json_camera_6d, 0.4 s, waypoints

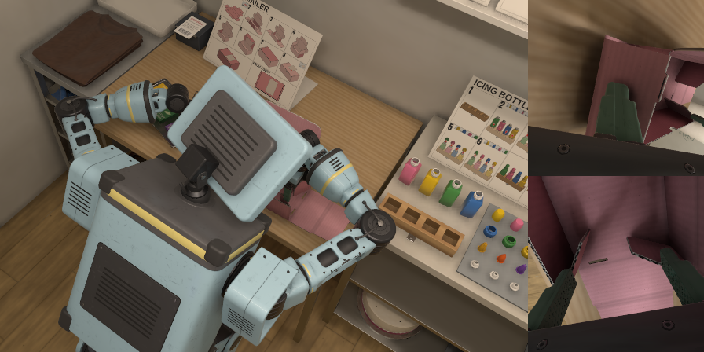R 97 34 1656, -7 58 81, 54 -67 52, 88. L -142 -116 1744, 59 58 56, 70 -2 -71, 0. Base. Camera 1445, 7 -58 -81
{"right": {"position": [0.097, 0.034, 1.656], "rotation": [-0.841, -0.470, 0.266, 0.536, -0.666, 0.518], "gripper": 0.088}, "left": {"position": [-0.142, -0.116, 1.744], "rotation": [0.405, -0.814, 0.417, 0.699, -0.018, -0.715], "gripper": 0.000}, "base": [0.000, 0.000, 0.000]}

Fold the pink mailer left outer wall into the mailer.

{"right": {"position": [0.097, 0.039, 1.663], "rotation": [-0.839, -0.474, 0.266, 0.539, -0.664, 0.517], "gripper": 0.089}, "left": {"position": [-0.099, -0.100, 1.720], "rotation": [0.359, -0.871, 0.335, 0.744, 0.051, -0.666], "gripper": 0.045}, "base": [0.000, 0.000, 0.000]}
